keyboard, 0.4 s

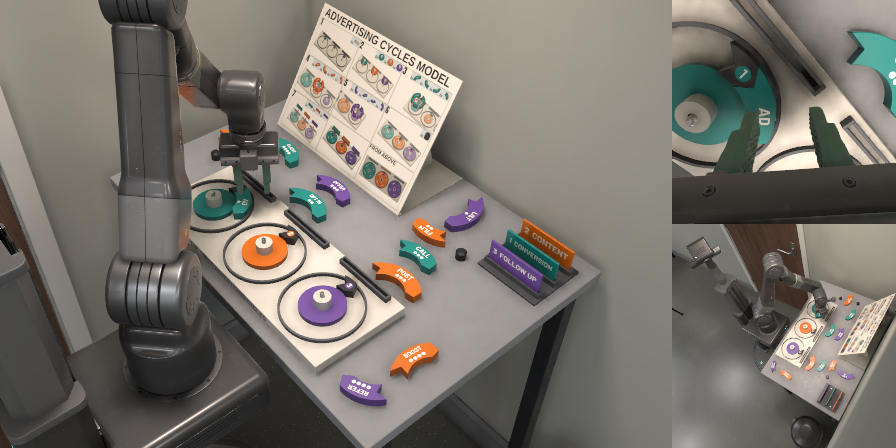R -168 966 1149, 0 100 1, 100 0 4, 42. Base. Camera 1040, 0 68 73, 100 0 0

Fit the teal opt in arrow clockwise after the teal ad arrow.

> d93 f3 w20 q28 z4
